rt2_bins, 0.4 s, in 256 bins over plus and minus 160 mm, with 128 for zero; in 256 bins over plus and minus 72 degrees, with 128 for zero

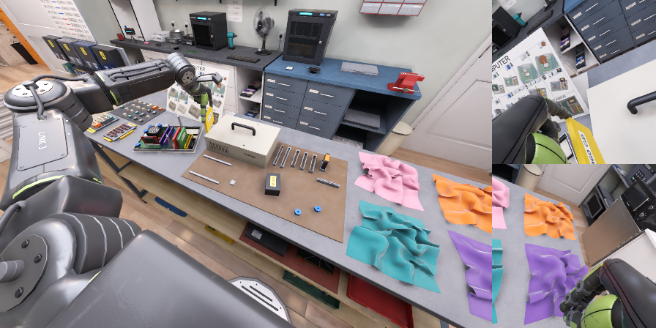R 348 -469 219, 0 0 -100, 82 -57 0, 0, tips 14 43 123, 24 50 125, 6 51 126, -10 41 60, -21 40 55. L 563 471 208, 0 0 -100, -94 -35 0, 67, tips 15 9 124, 15 -102 125, 6 -45 63, -11 -43 56, -22 -42 51. Base. Head 28 48. Camera 91 37 572, 59 32 -74, 47 -88 0

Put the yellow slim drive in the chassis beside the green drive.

0 128 128 128 128 128 128 255 128 128 128 128 128 128 128 128 128 128 128 128 128 128 128 111 191 94 128 128 134 116 128 128 128 128 128 128 128 128 128 128 128 128 128 128 128 128 128 128 128 128
